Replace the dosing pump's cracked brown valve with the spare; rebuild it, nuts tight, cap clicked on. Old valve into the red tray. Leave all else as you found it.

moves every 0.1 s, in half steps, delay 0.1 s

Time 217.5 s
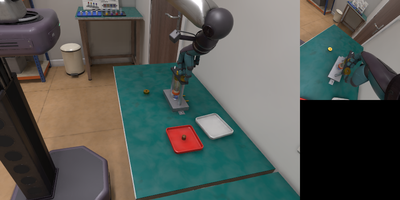C537 R536584400500600500478500597032t515523624i524570625m506571625r490541566l478540559e483497423

hold
Rl500499501
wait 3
R498498500
R498498502
hold
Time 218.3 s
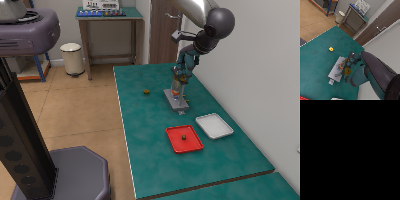C537 R536584400500600500476500597032t515523624i524570625m506571625r490541566l478539560e483497423

hold
hold
hold
R498510498t500504500i500495500m500496500
R498520498
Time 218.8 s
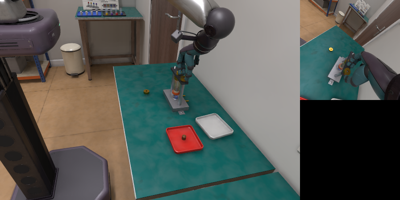C537 R536584400500600500476500597030t515524624i524569625m506570625r490541566l478539560e483497423

R498520498500502500500t500504500i500495500m500496500
R498514498500504500500t500504500i500495500m500496500
R498504500500506498500t500499500i500495500m500496500
R498500500500506498500i500497500m500495500
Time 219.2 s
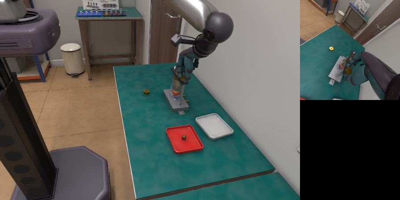C537 R536586400500600500478500597022t515527624i524563626m506565625r490541566l478539560e483498422

R498500500500506498500t500505499m500499499
R500500498500508500500t501515496i499496498m500497498r500500498l501501498
R500500498500516500500t502522494i499493497m500494497r500500497
R500500498500522500500i499492497m500492497l501501497
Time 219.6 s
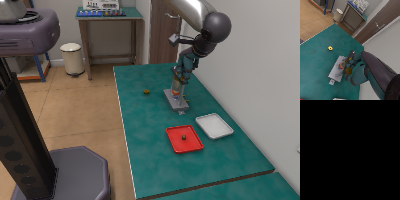C537 R536587400500600500482500598019t515529624i524562625m506564625r490541564l479540558e483497423

R498498500500520500500i498491497r500500497
Rm499491497r500500497l501500498
Rt504519494i498491497l500500498
Rr500500497l500500498
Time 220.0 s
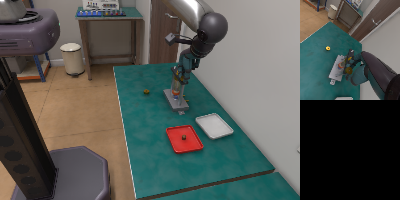C537 R535587400500600500490500600019t513529624i524562625m506564625r490540561l479540555e482496423

hold
Rt505519494r500501497l500501498
R500500500500506500500
R500500500500538500500
R500498500500568500500t505519494r500501498l500501498
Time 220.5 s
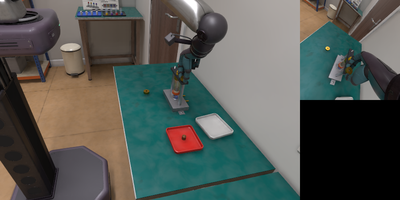C537 R536587400500600500495500600018t514529624i524562625m506564625r490541558l478541553e482496424

R498498500500566500500
hold
R502498498500520498500
hold
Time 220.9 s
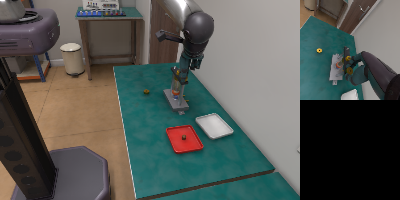C537 R535587400499600500522500598018t514530624i524560624m506565625r490542556l478542551e480492427

hold
Rt506519494i498494498m500489495r500501500
R502498498500508500500
R504498498500538500500e488490521
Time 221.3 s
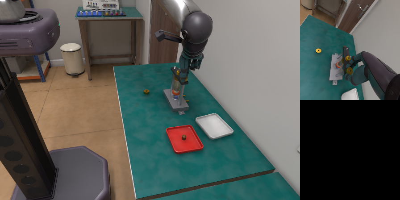C537 R535587400500600500523500597018t515530624i524560625m506565625r490543556l478542551e480492427

R502498498500568500500
R502498498500566498500
R502498496500546498500
R502498496
